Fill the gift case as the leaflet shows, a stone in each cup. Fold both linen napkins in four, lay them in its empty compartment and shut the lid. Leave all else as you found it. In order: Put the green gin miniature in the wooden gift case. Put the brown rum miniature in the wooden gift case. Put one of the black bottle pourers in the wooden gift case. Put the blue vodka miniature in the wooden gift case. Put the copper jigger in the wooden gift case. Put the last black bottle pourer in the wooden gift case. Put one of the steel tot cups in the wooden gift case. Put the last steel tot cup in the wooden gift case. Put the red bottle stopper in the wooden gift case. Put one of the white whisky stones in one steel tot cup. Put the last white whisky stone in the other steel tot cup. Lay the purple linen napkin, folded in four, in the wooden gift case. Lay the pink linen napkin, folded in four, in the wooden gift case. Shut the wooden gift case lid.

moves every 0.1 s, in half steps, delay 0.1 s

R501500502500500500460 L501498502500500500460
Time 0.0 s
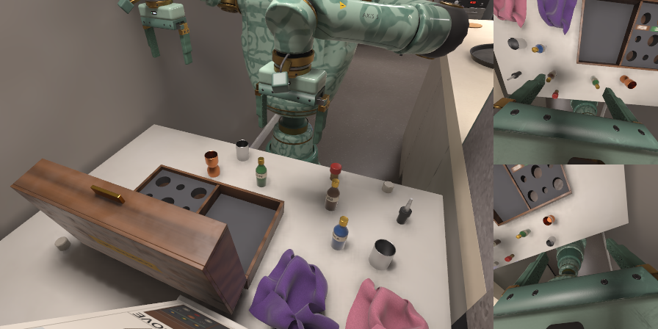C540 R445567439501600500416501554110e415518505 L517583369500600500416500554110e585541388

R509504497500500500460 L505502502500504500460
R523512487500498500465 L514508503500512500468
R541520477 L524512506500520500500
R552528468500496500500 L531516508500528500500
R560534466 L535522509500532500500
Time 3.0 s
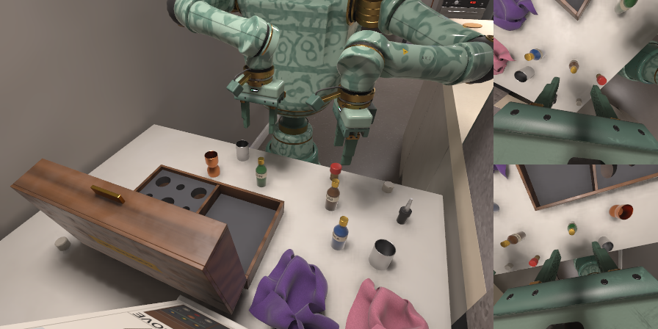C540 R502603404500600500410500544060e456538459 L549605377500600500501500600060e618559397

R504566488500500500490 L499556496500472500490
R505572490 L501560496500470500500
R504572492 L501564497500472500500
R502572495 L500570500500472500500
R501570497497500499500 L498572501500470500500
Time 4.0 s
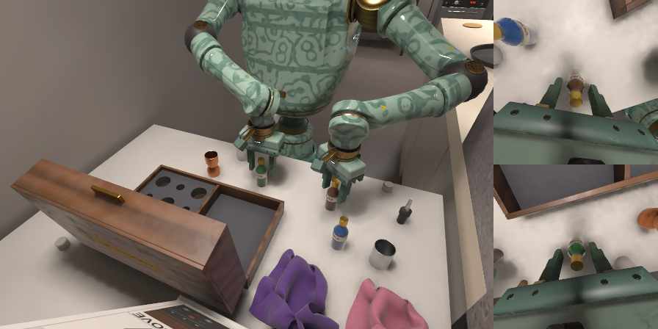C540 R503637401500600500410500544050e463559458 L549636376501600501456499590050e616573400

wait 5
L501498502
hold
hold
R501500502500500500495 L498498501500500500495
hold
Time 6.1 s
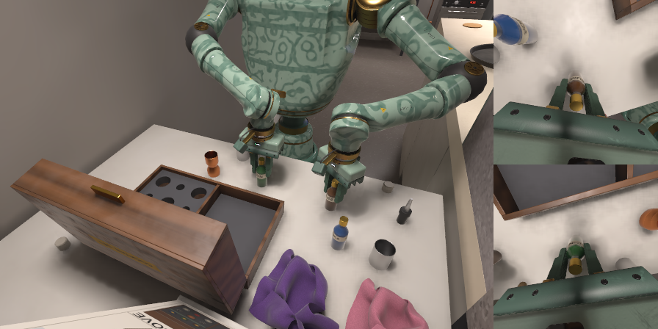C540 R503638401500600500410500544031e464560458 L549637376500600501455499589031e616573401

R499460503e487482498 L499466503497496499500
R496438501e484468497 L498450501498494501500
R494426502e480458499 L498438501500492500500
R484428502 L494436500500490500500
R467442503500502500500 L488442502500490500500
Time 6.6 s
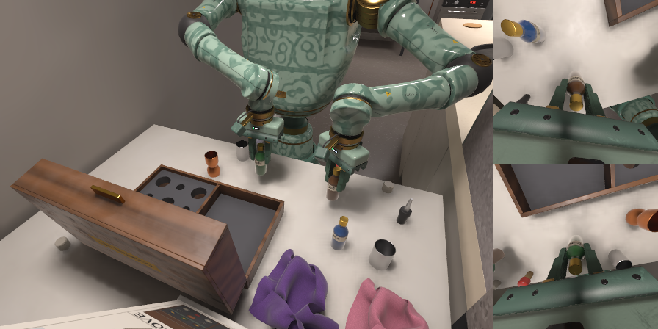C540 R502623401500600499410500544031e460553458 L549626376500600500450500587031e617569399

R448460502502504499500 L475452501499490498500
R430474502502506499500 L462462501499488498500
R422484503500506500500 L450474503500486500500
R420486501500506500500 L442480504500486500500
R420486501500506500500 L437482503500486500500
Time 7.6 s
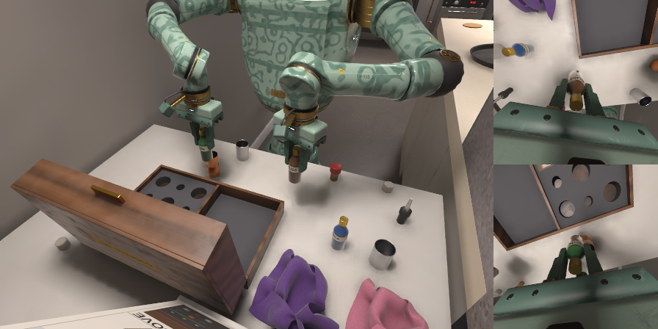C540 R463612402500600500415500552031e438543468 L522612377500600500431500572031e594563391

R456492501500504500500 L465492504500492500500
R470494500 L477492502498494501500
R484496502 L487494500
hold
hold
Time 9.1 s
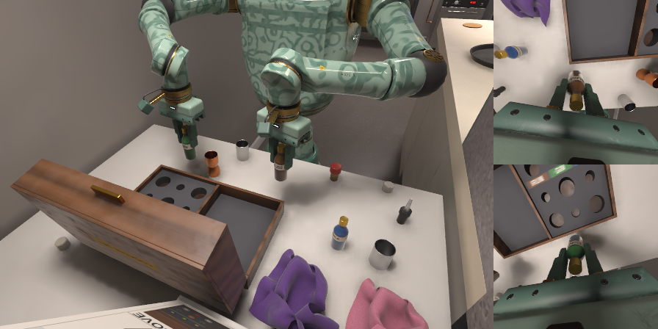C540 R454610403500600500416500554031e435542471 L515610377500600499427501568031e585563390

B507500500
L500500500 B511500500
B515500500
B519500500
B520500500
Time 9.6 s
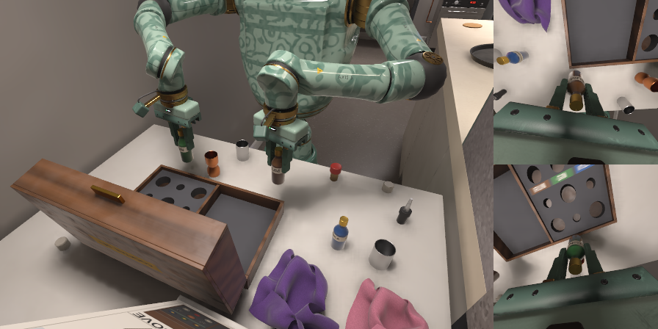C540 R451610399500600500416500554031e432542467 L513610374500600499427501568031e583563386

B521500500
B520500500
B517500500
B513500500
B509500500
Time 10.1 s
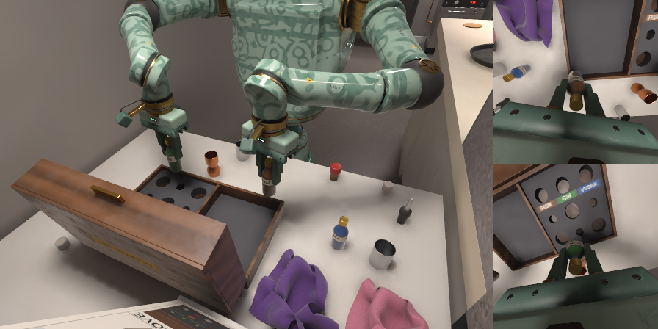C540 R445610390500600500416500554031e426542458 L507610365501600499427501568031e577563377

hold
hold
hold
hold
hold
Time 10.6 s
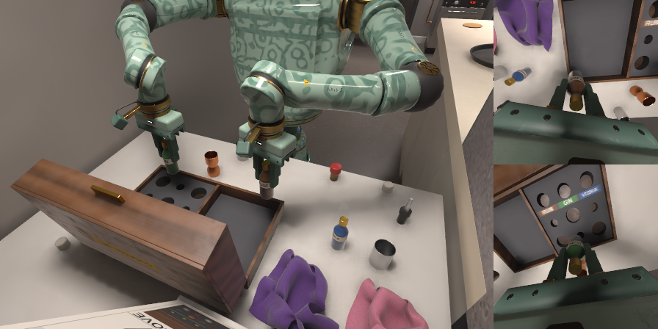C540 R444610388500600500416500554031e425542456 L506610363500600499427501568031e576563375

hold
R501496502 L501496502
Re498502501 Le501502497
Re496506499 Le500506494
Re494508500 Le501508491
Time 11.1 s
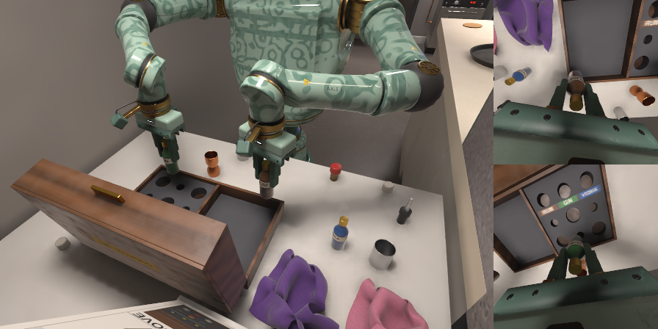C540 R444610388500600500416500554031e425542456 L505610363500600499427501568031e576563375

R500496500e491508499 L500496500e501508491
Re491510499 Le500508489
Re491512499 Le500510487
Re489514500 Le500512487
R501498502e489516498 Le500514487
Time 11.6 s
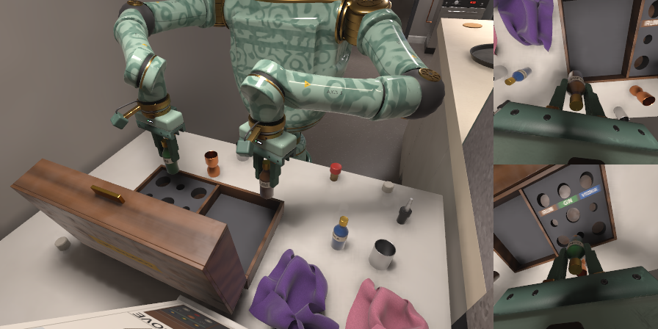C540 R444610388500600500416500554031e423545456 L505610363500600499427501568031e576565373

Re489516498 Le500514487
Re490516497 Le500512487
R501496502e490514497 L503498501e500510487
Re490516497 Le498512488
R501500502e492518496 Le498512488
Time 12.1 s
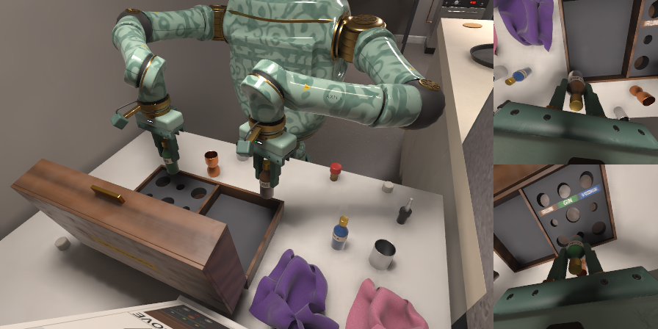C540 R444610388500600500416501554031e420549456 L505610363500600499427501568031e576569369

Re492516496 Le498510488
Re492516496 Le498512488
Re492514496 Le497510491
R501500502e495512498 L501500502e497508492
Re497510497 L501500502e498506494
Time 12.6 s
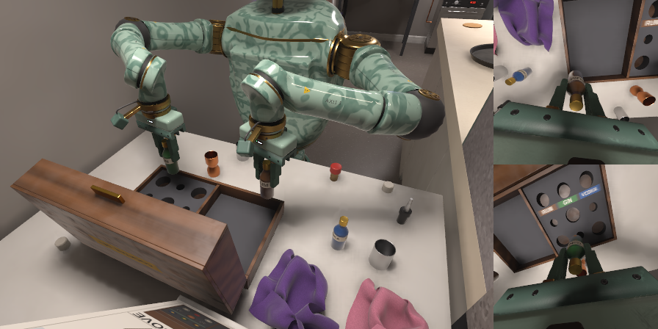C540 R444610388500600500416501554031e417554455 L505610363500600499427500568031e575572366

Le501504496
R501500502 L500500500
hold
hold
hold
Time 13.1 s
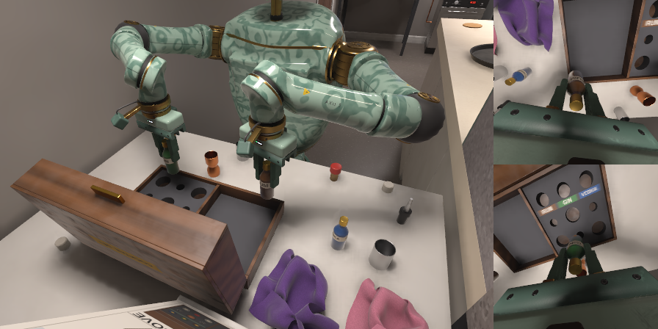C540 R444610388501600500416501554031e416555455 L505610363500600499427500568031e575573365

hold
hold
R492504484 L501498502
R480510463500502500500
R468518441500504500500
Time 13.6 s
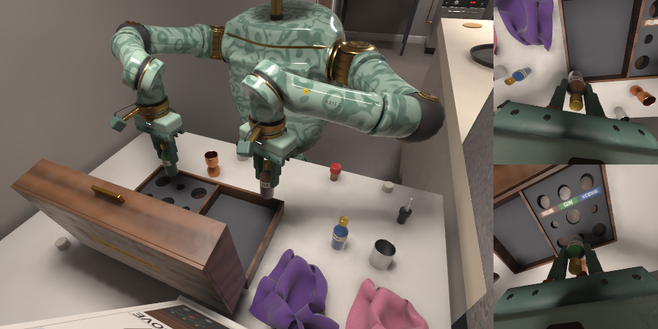C540 R443611385501600500416501554031e417556454 L505610363500600499427501568031e575573365

R465522432499504503500
R468518441499504503500
R476512456
R481510464498502501500
R487510475498502501500e543488478
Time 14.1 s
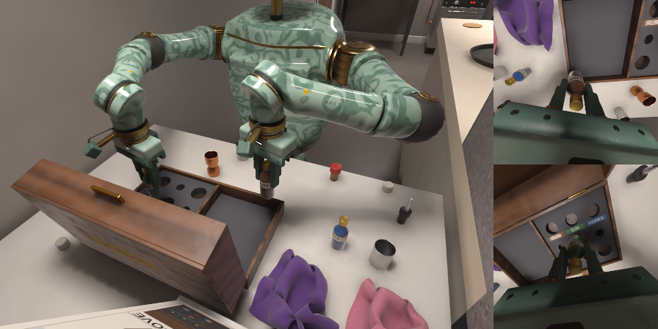C540 R435616371500600501418500557031e429561443 L505610363500600499427501568031e575573365

R493504486e535472492
R496494495496502501500
hold
R499498503
hold
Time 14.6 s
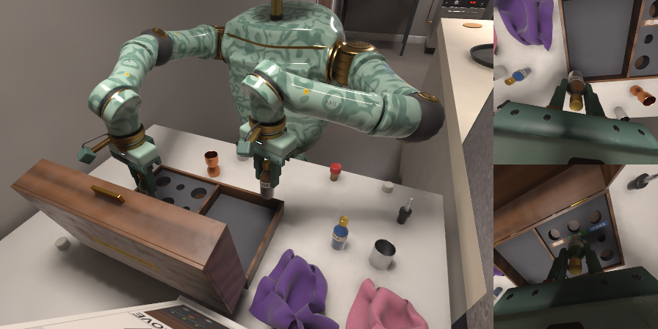C540 R433617368500600500419500558031e435558441 L505610363500600499427500568031e575573365

hold
R501496502e497502499 L501496502e499502498
R501496502e494504500 Le498504494
Re489506500 L501496502e497506492
Re489506500 Le497506492
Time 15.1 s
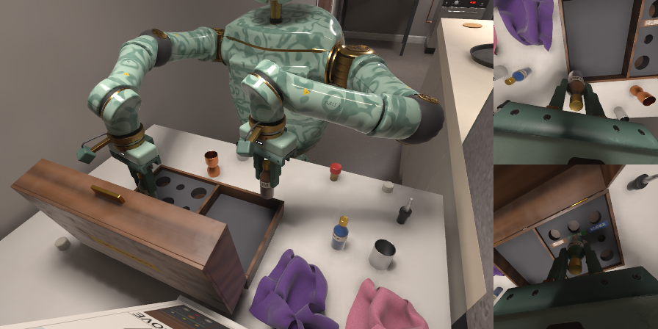C540 R433617368500600500419500558031e435558441 L505610363500600499427500568031e575574365

Re487508500 Le497506492
R501496504e487510500 Le497508491
Re487512500 Le497510491
Re489514500 Le497508492
R499498503e491514499 L503498501e497508492
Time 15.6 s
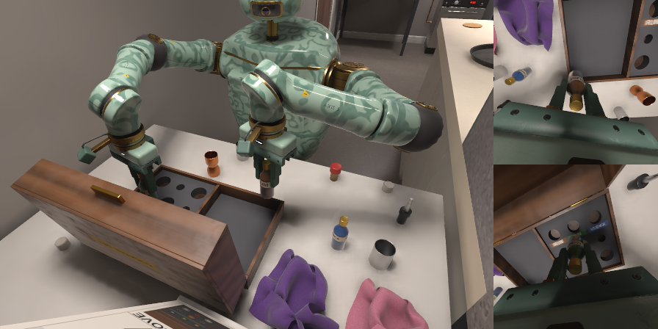C540 R433617368500600500418500558031e431561441 L505610363500600500427500568031e574576362

Re493512498 Le498508494
R501502502e495512498 L501502502e496508495
Re497508497 L500500500e497504497
Le495504498
hold
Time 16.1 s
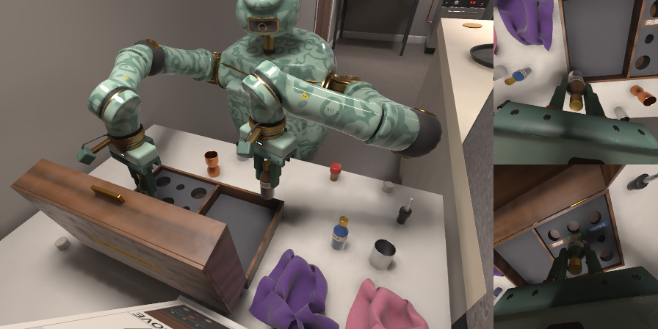C540 R433617368500600500418500558031e429564441 L505610363500600500426500568031e573579361

hold
hold
hold
hold
R496506495501510502500
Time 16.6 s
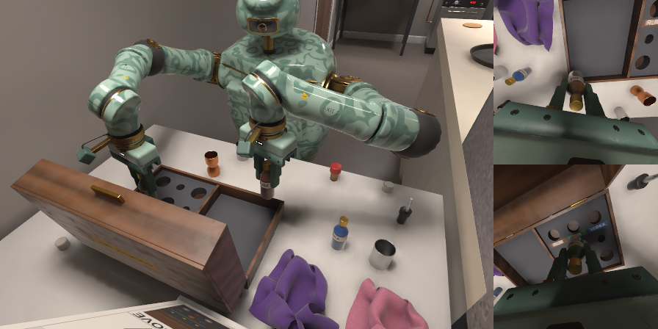C540 R433617368500600500418500558031e429564441 L505610363500600500426500568031e573579361

R493516488501522502500
R492520484500526500500
R490520484500522500500
R491530488500516500500
R494540489498512501500
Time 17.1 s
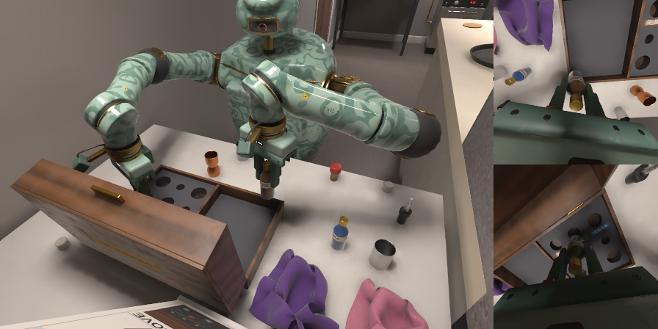C540 R431622365500600501430499572031e432568437 L505610363500600500426500568031e573579361

R496528495
hold
R501498502
hold
hold
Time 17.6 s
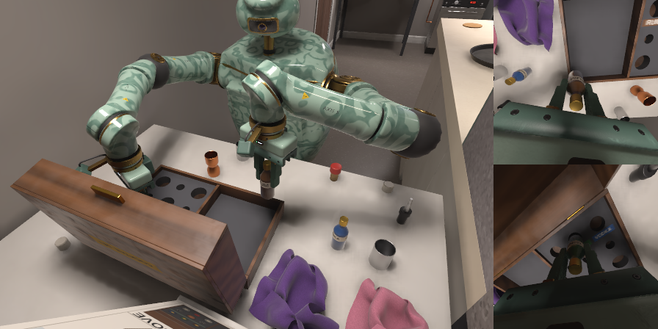C540 R430627364500600500433500574031e431572436 L505610363500600500426500568031e573579361

R500502500
R502506499
R502508499
R501510502
R501510502
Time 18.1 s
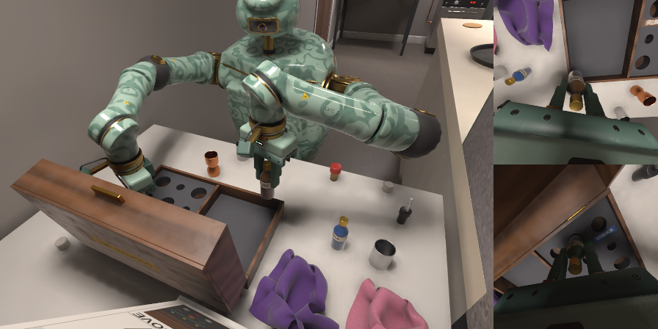C540 R430629363500600500433500574031e431573436 L505610363500600500426500568031e573579361

R501508502
R501508502
R501510502
R500510500
R500510500
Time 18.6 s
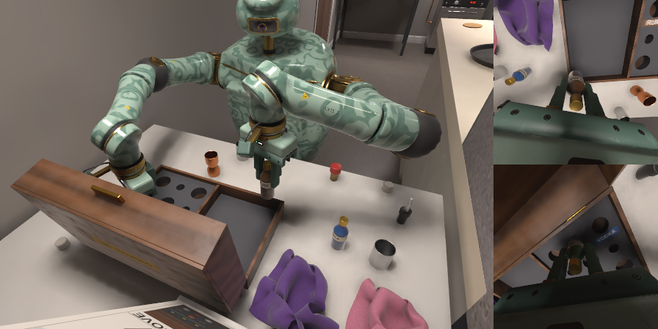C540 R430632363500600500433500574031e430574436 L505610363500600500426500568031e573579361

R501510502
R501508502
R501508502
R501510502
R501510502
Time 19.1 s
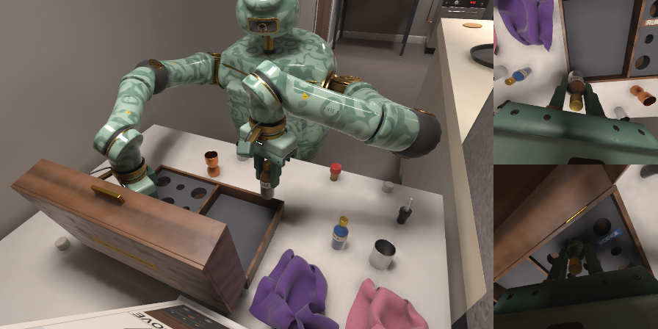C540 R430635363500600500433500574031e429576436 L505610363500600500426500568031e573579361

R501508502
R501506502
R501498502
hold
hold
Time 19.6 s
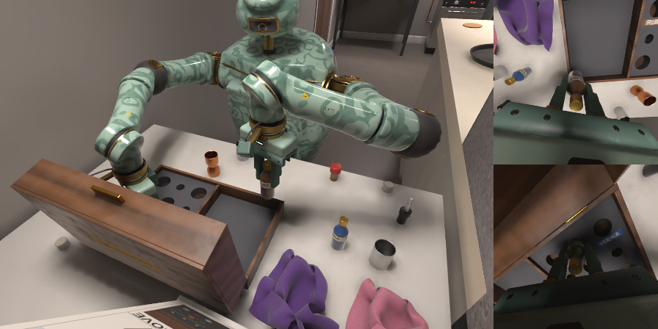C540 R430636363500600500433500574031e429576436 L505610363500600500426500568031e573579361

hold
hold
R500498500
R500498500500500500515
hold
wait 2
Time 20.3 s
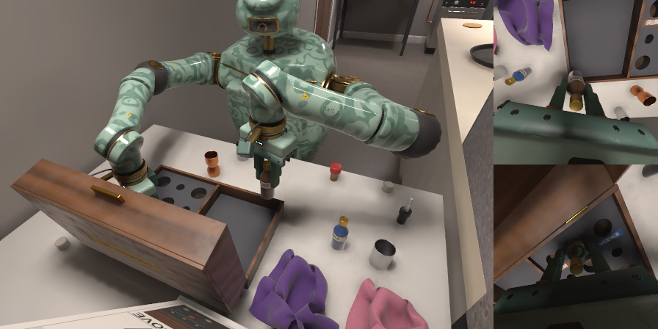C540 R430636363500600500433500574046e429576435 L505610363500600500426500568031e573579361

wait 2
R501482502
R501462502
R503440501
R503428503
R510430511502502499500
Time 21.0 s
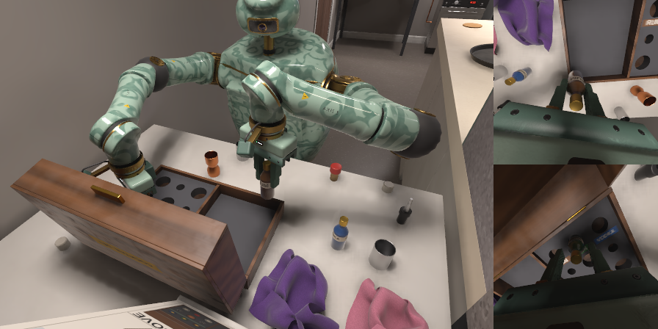C540 R430629363500600500433500574046e431573436 L505610363500600500426500568031e573579361

R520438520502506499500
R532446531500510500500
R539454537499510498500
R531466532499508498500
R520478520500506500500
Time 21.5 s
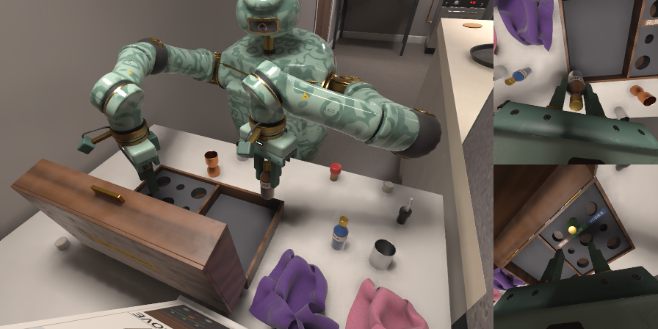C540 R437613369500600500438500578046e431562441 L505610363500600500427500568031e573579361

R510490511
hold
hold
hold
R491500510500506500500 L485500499
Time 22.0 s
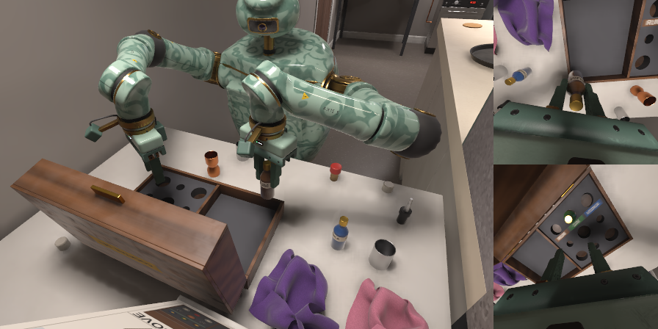C540 R439610371500600500440500580046e430559443 L505610363500600500426500568031e573579361

R479500518500512500500 L465502498e470490500
R466500529500516500500 L446504496e451488501
R458498536500520500500 L436506493
R455498540500522500500 L431508493
R454500538500524500500 L429508492
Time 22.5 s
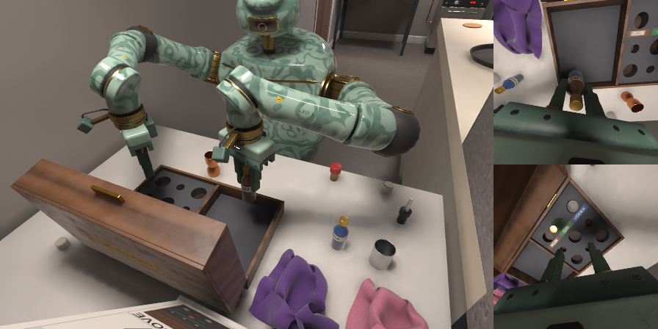C540 R431610378500600500451500587046e423558449 L493612361501600500426501568031e563577361

R454500538502524499500 L430510494499498503500
R454498538502522499500 L430512495499496503500
R454498538500522500500 L430510495500496500500
R454498538500522500500 L428510496500496500500
R452500532500522500500 L428512496499496503500
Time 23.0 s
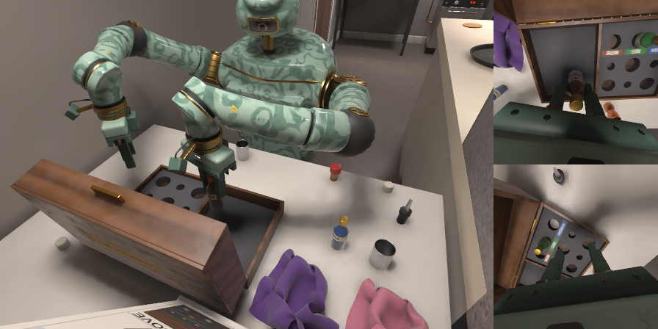C540 R419610388500600500472500596046e413556459 L474615359501600500425500566031e544579363

R447502525500522500500 L430514495499496503500e428520524
R443502518500520500500 L430512495498496501500
R442504515500520500500 L428512496498496501500
R439504514500520500500 L430512495499496503500
R440504511500518500500 L437516495499496503500
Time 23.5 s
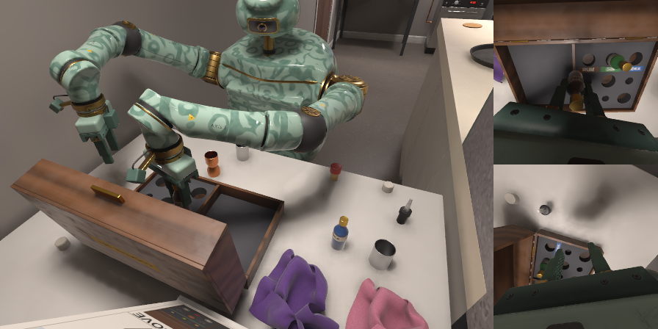C540 R404612394501600500491500600046e407558466 L454618358501600500422500563031e524582372

R448504508500516500500 L454526495
R456504507501514502500 L471536496498498501500
R468502505501510502500 L483532495
R478500504500508500500 L490522497
R488498502 L496512501
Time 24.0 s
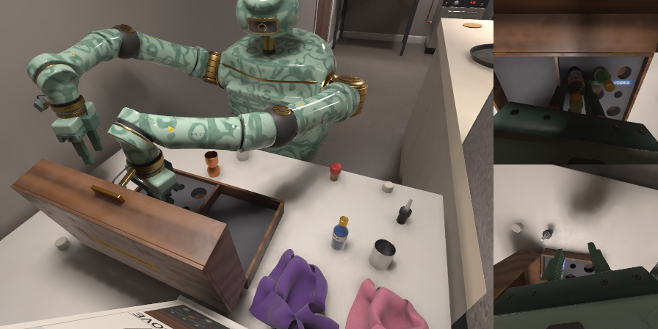C540 R391613396501600501504499600046e405560467 L445626356500600500421500561031e511585382

R496498501
hold
hold
L502498499
L506500498
L508502499
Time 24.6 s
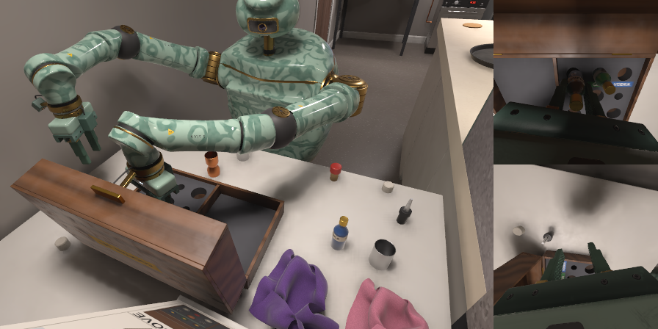C540 R390613396501600500506500600046e405561467 L444627356500600500421500561031e511586382

L506504500
L503504501
L501506502
L501508502
L500510500
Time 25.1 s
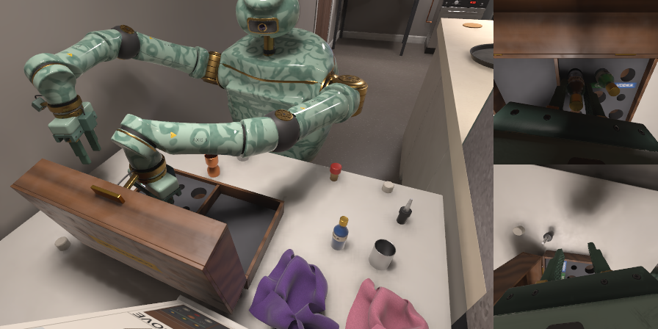C540 R390613396501600500506500600046e405561467 L445629356500600500421500561031e512587380

L500510500
L501508502
L503508501
L503510501
L501510502
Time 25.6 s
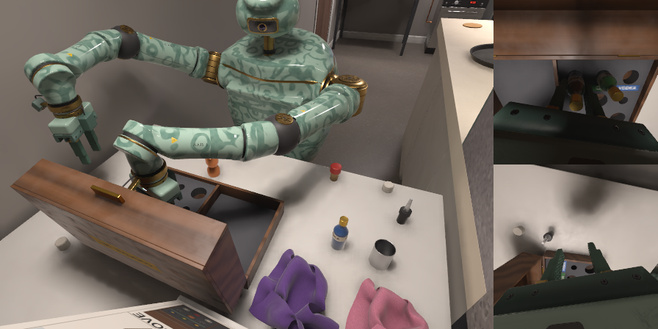C540 R390613396501600500506500600046e405561467 L445632356500600500421500561031e513589380

L501508502
L501508502
L502510499
L502510499
L501508502
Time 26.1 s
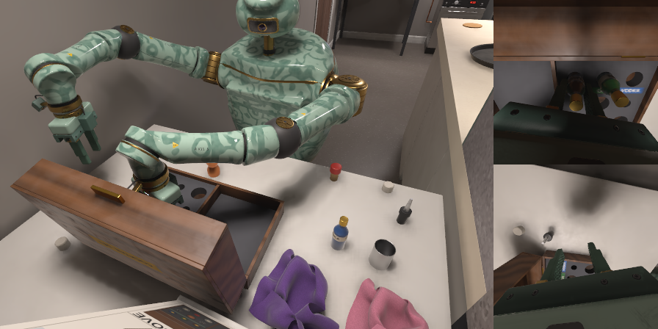C540 R390613396501600500506500600046e405561467 L445635356500600500421500561031e513591379

L501508502
L501508502
L501498502
hold
hold
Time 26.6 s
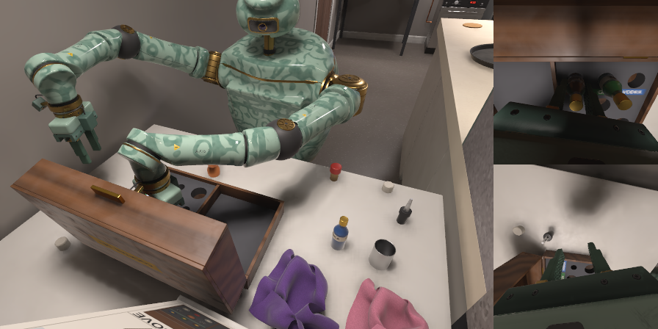C540 R390613396501600500506500600046e405561467 L446636356500600500421500561031e513592379

hold
hold
hold
L500498500500500500515
hold
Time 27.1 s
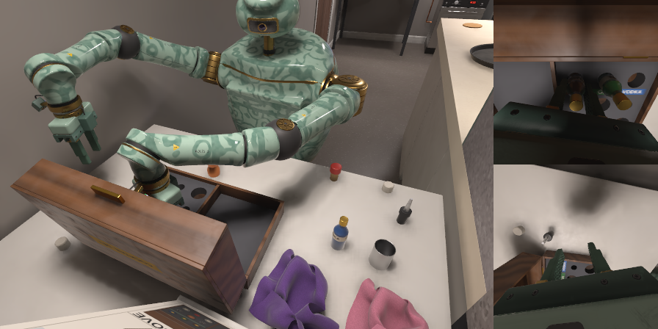C540 R390613396501600500506500600046e405561467 L445636356500600500421500561032e513592379

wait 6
L503498501
hold
hold
hold
L501480502
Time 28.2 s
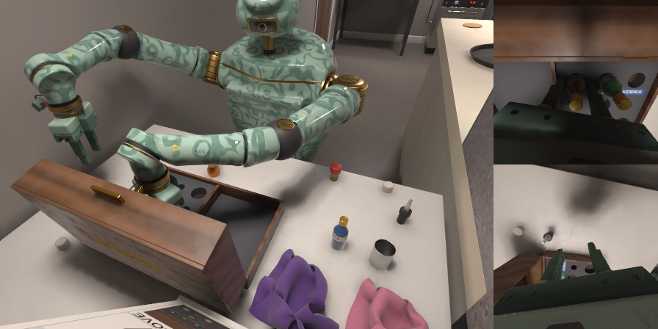C540 R390613396501600500506500600046e405561467 L446636356500600500421500561046e513592379

L503458501
L503436501
L505426502
L524436506500502500500
L550460508500504500500
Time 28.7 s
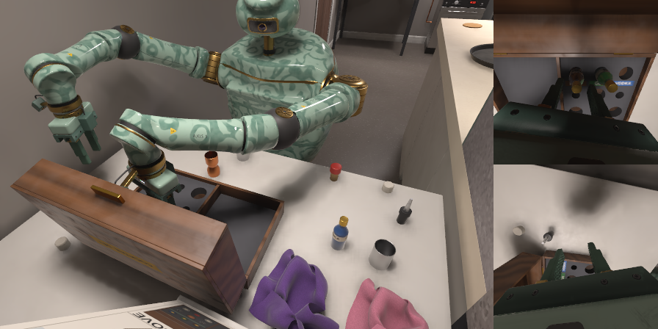C540 R390613396501600500506500600046e405561467 L446624356500600500421500561046e512585381

L571478508500506500500
L583488511502508499500
L586490514502508499500
L586492516502506499500
L588492515501506497500
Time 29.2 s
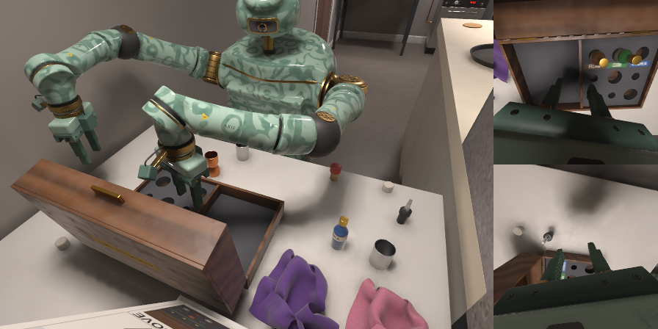C540 R390613396501600500506500600046e405561467 L464617358499600499425500566046e533582367

L586492514503506497500
L586492514503508497500
L586492514501508497500
L586492514502506499500e579502490
L583492513502506499500
